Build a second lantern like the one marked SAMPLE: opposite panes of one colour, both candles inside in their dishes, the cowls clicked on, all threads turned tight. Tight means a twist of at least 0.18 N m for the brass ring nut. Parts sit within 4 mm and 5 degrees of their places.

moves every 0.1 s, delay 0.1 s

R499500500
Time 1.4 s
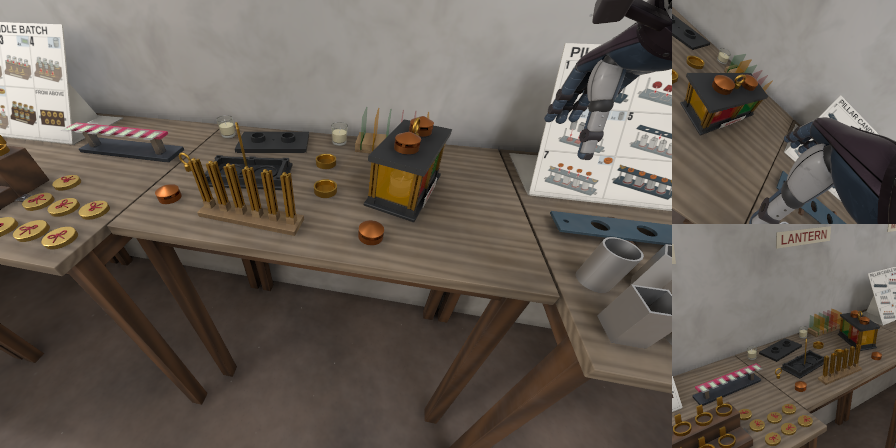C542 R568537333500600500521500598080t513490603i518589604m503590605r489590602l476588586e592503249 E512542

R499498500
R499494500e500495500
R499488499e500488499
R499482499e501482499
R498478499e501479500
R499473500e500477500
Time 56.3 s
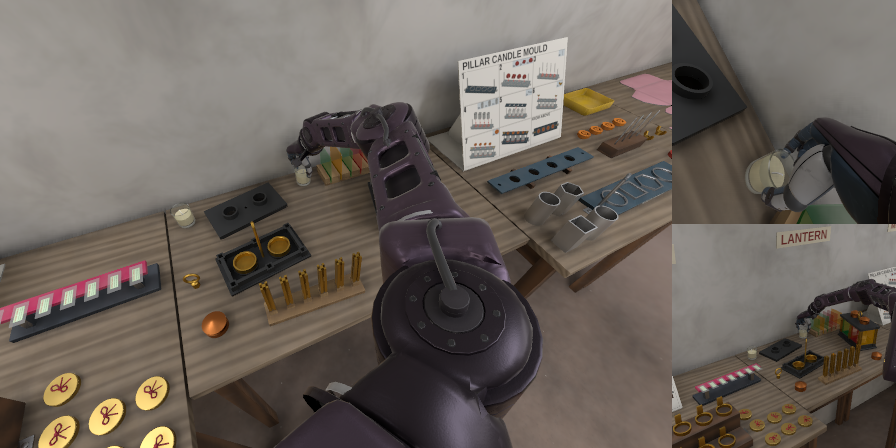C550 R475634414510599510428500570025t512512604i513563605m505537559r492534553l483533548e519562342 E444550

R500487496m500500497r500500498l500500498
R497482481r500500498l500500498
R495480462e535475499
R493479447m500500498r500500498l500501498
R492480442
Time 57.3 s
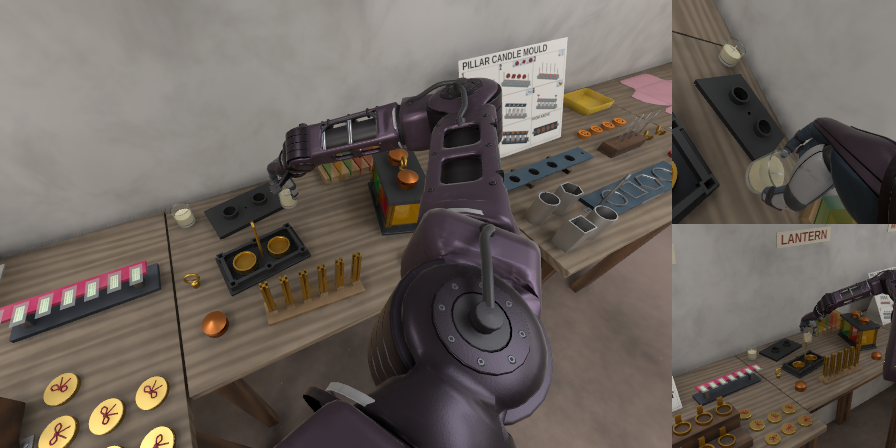C550 R469621377509599511428499570026t512512604i513563605m505538553r492535548l482534543e541552339 E444550

R490508441r499501499l500501499e495502502
R492513451e489500504
R494514463e488503503
R496510479e493504502
Re496503501
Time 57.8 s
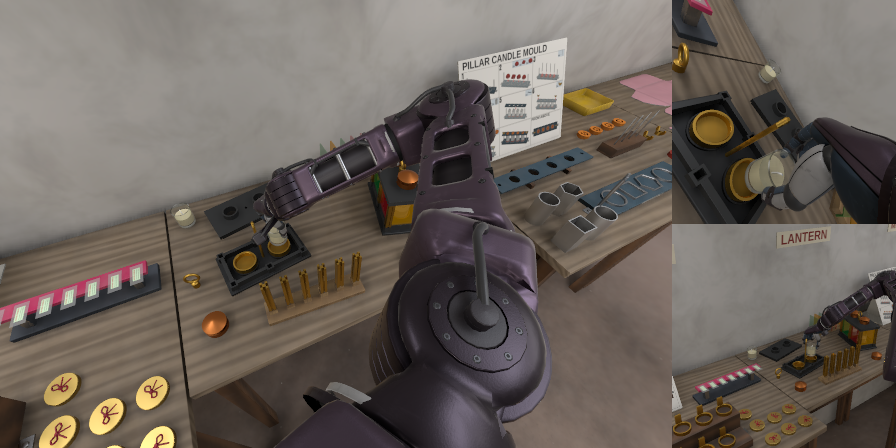C550 R465626353509599511428499570026t512512604i513563605m505538553r491535547l482535542e539553340 E444550

hold
hold
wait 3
R500500500
hold
hold
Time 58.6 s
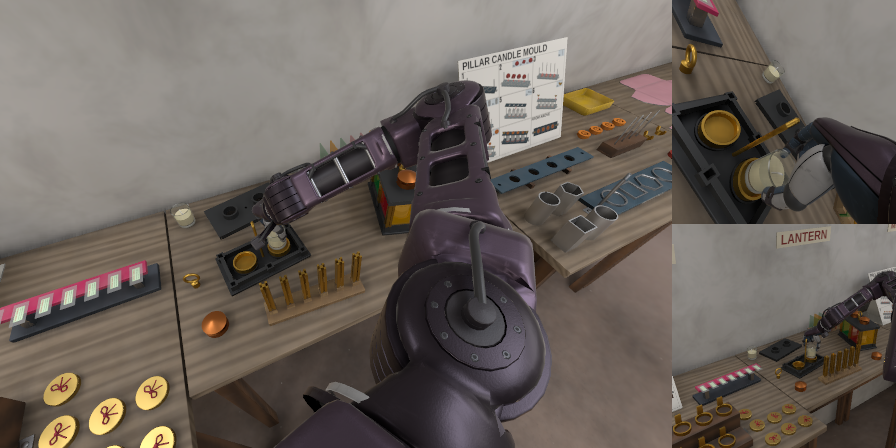C550 R465627353509599510428500570026t512512604i513563605m505538553r491535547l482535542e538553340 E444550

R500499499
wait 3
R500500499499500499500
R499501499
R499503499
R499505499
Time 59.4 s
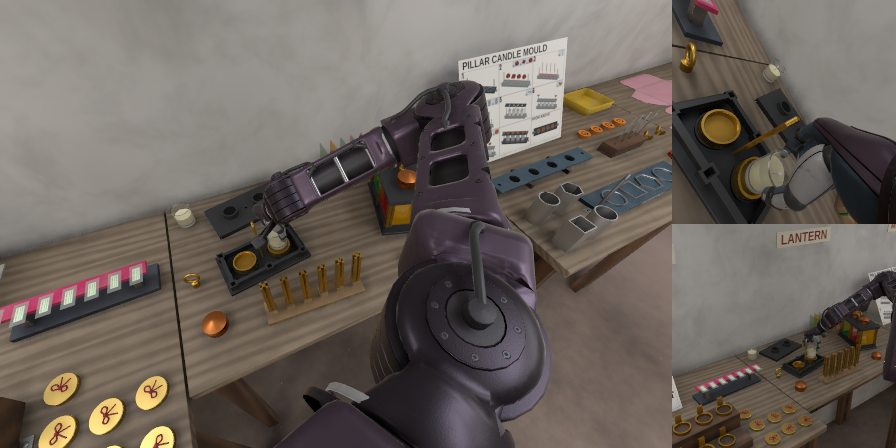C550 R465627353510599509428501570026t512512604i513563605m505538553r491535547l482535542e538553341 E444550

R500506499
R500506499
R500505499
R500505499
R500505499
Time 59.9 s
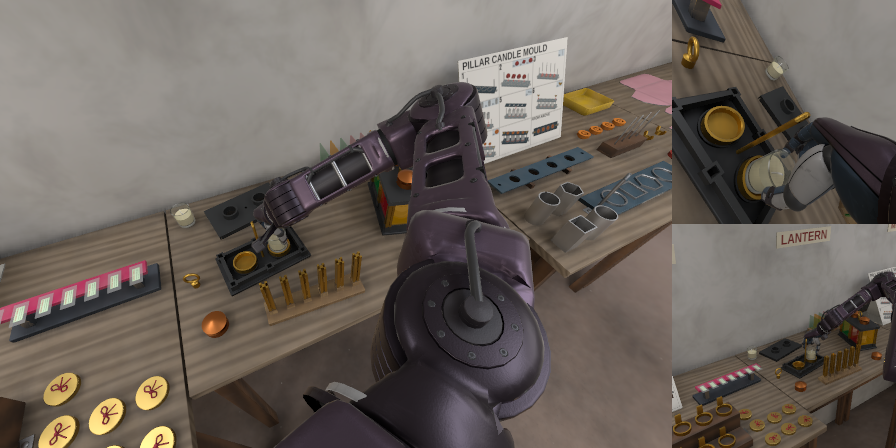C550 R465630353510599509428501570026t512512604i513563605m505538553r491535547l482535542e537554341 E444550

hold
hold
Rt503518497i501483496r500501500
Rt501509499i500492499
R500499499t500499500i501500500r500499500
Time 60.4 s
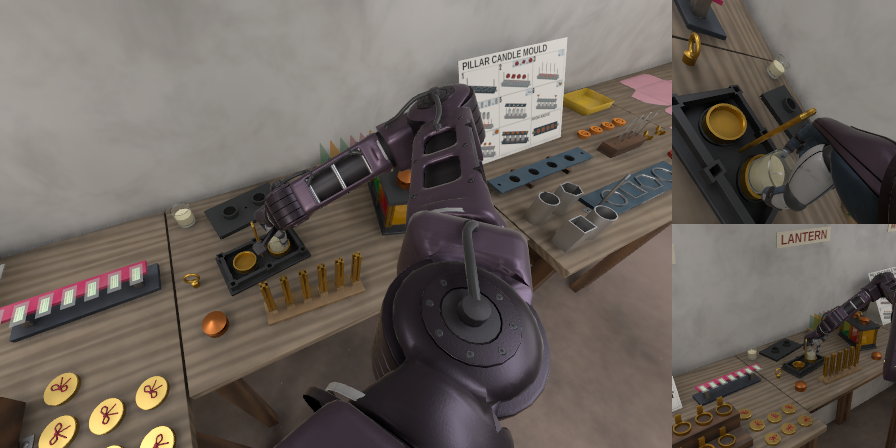C550 R465631353510599509428501570026t513512604i513563605m505538553r491536547l482535542e536555341 E444550

R500498499t499498500i501502500r500499500
R500496499t499496500i500504500
R499490499t500490500i500512500m500499503r500500501l500499502
R499481499i499511500m500500505r500499503l500498504
R497468501t500494500m500500505r500499506l500499503
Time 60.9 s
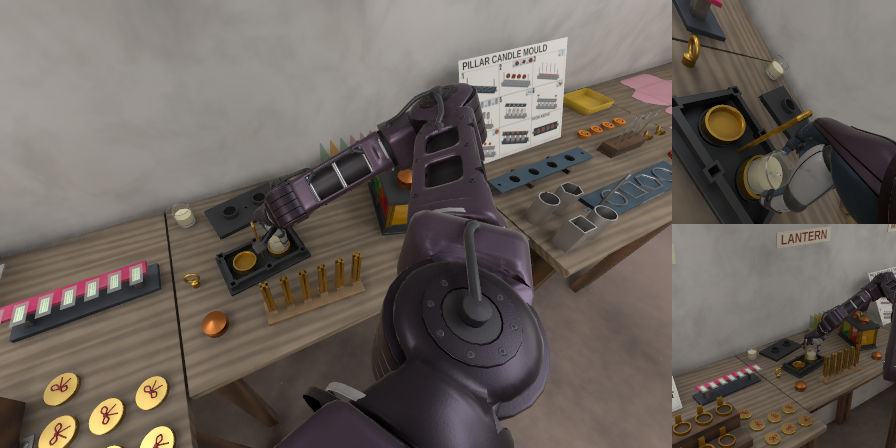C550 R465629353510599509428501570033t512507605i513569605m505538554r491535547l482535543e537554341 E444550

R493458502t500499500m500500505l501499505
R481454505501498500500m500499504e495485501
R469457509501497499500m500499504r500500502e481483505
R457469513502493498500r500500502e464482507
R449482516504490498500l500500501e457488507
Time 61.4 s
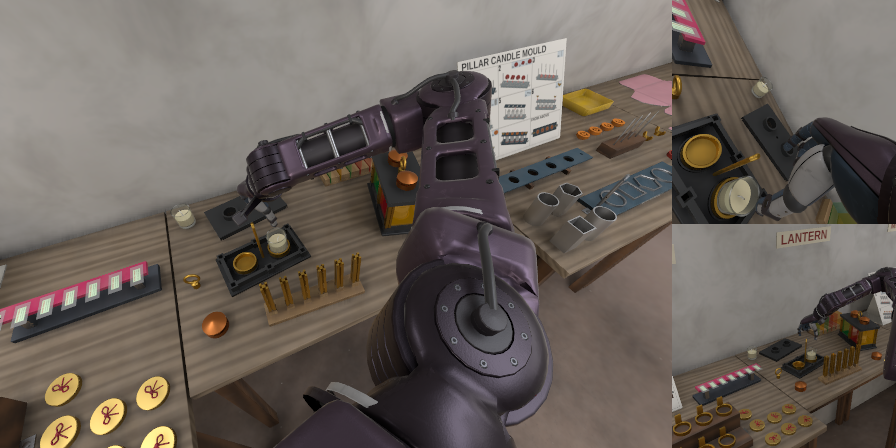C550 R458612355510599510427500568042t513502605i513577605m505537561r491534553l482533549e536549341 E444550

R446493518504489498500e451493505
R445502517504490498500r500500501e447495502
R446510517504490498500
R447515517505490499500
R448522516504491499500
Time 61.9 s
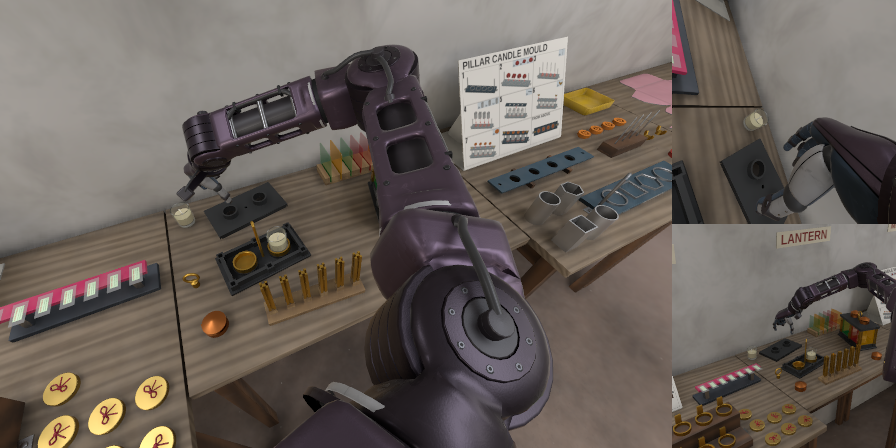C550 R433607364512598517417501555042t513502605i513577605m505536562r491534555l482533550e512544343 E444550

R451527515503493499500
R454532515503494500500
R458535514503495500500
R466533511503495500500
R475528507502496500500
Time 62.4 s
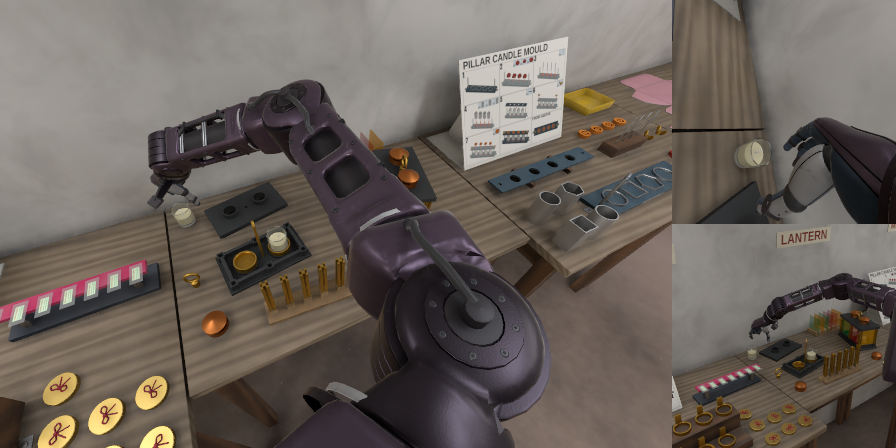C550 R409621372512597523410501544042t513502605i513577605m505536562r491534555l482533550e486554337 E444550

R487517504
hold
hold
hold
hold
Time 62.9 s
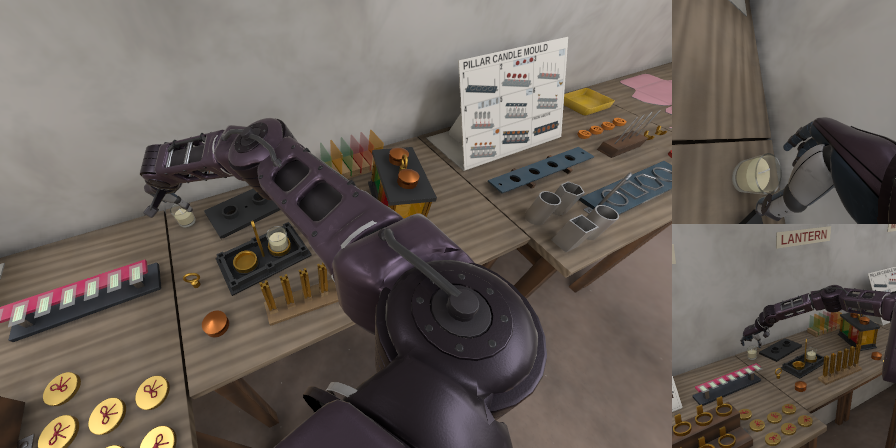C550 R402628375511596525409500541042t513502605i513577605m505536562r491534555l482533550e477562331 E444550

R501506499t500504500i500494500
R501512499
R501514499i500494500
R500511498t500503500i500494500
R500507498t500503500i500494500
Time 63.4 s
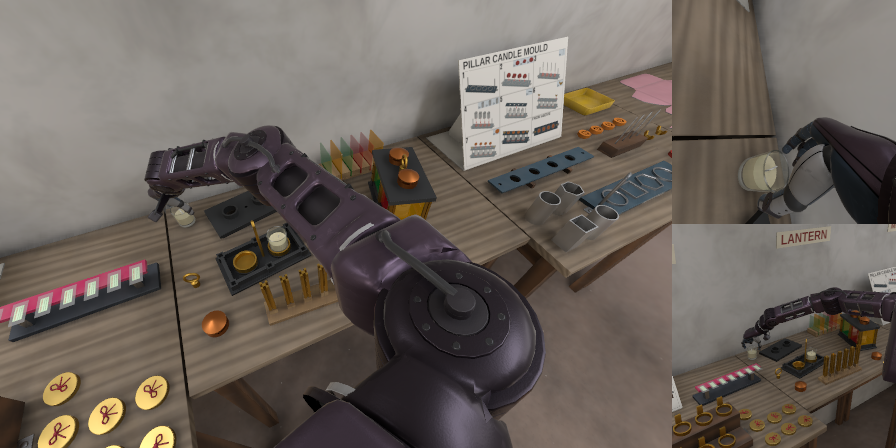C550 R402632375511596525409500541036t513505605i513571605m505536562r491534555l482533550e476564330 E444550

Rt500503500i500495500
Rt500503500i500495500
Rt500504500i500495500
Rt500504500
Rt500501500i500499500
Rt501507499i501493499m500500499r500500499
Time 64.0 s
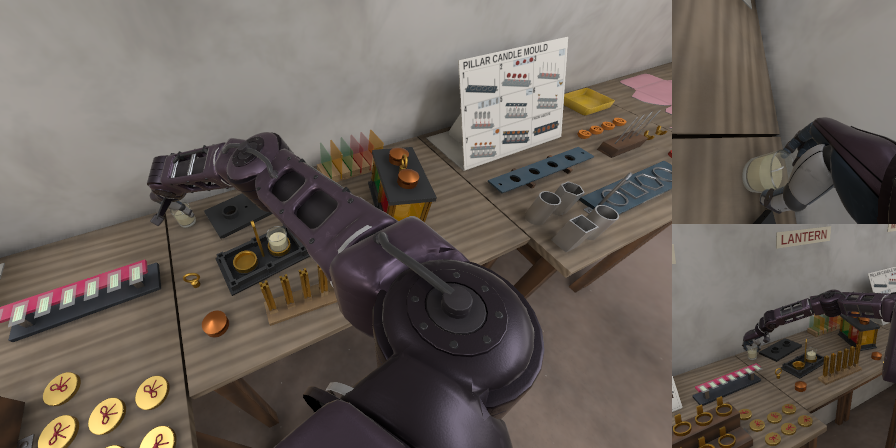C550 R402634375511596525409500541028t512509605i513564605m505536562r491534555l482533550e475566329 E444550

Rt501514498i502486497m500500497r500500497l500500498
Rt501519497i502482496l501500498
R500498499m500500497
R500493499t501519497i502481496m500500497r500500498l501500498e501493500
R502487497r500500498e504487505
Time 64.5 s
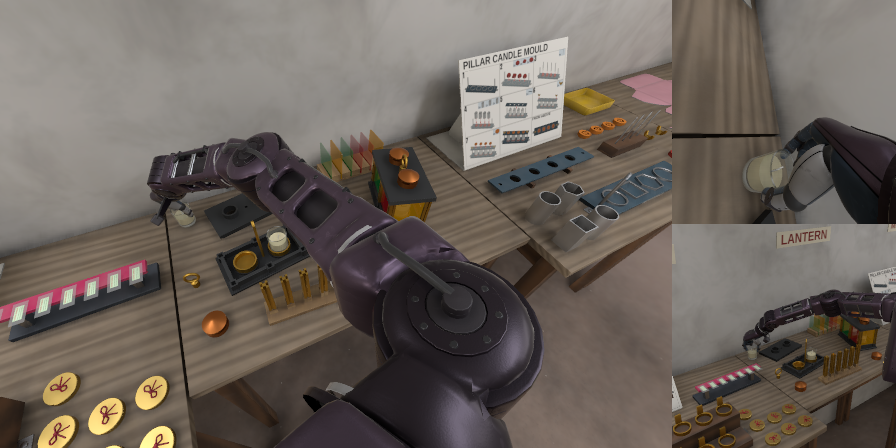C550 R402634375511596525409500541026t513511604i513562605m505536559r492534553l482533548e475566329 E444550

R514483489m500500497r500500498l500500498
R527484479
R538483472m500500497r500500498l500500498
R542484468
R543486467
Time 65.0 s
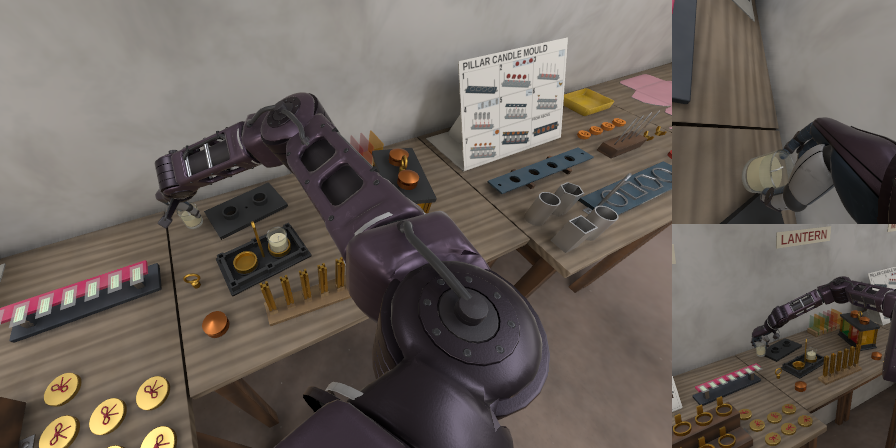C550 R413627367511596525409499541026t513511604i513562605m505537555r492534550l482533545e487556337 E444550

R543490466m500501498r500501498l500501499e543489512
R544494466e541492509
R544497466500500499500e539497506
R545502466e538503504
R543503468e534503502
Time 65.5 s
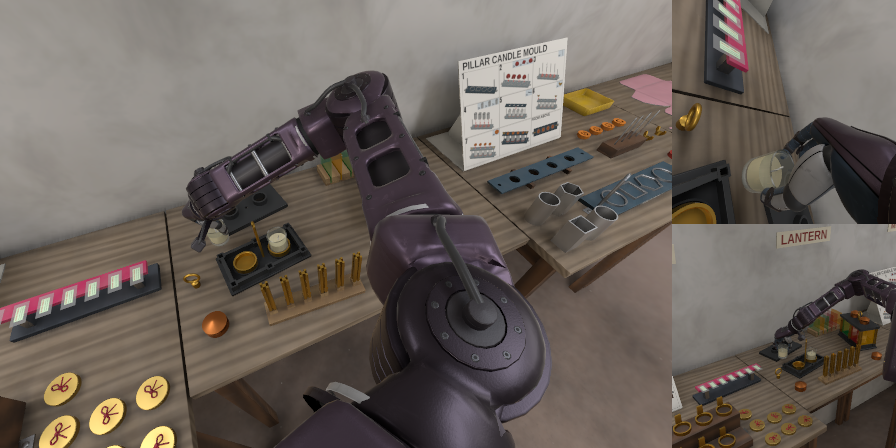C550 R434623351511596526409499541026t513511604i513562605m505538553r492535548l482534544e509552343 E444550

R536507473r500501499l500501499
R526509479
R514507488
hold
R501500498
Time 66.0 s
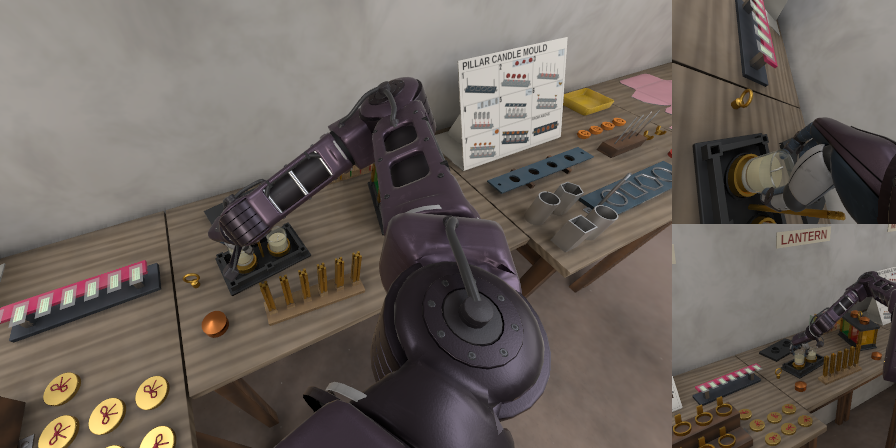C550 R447626341511596526409499541026t513511604i513562605m505538553r492535547l482535543e520554343 E444550

hold
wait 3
R499499500500500501500
R498500500
R499502500499500501500
R499504499
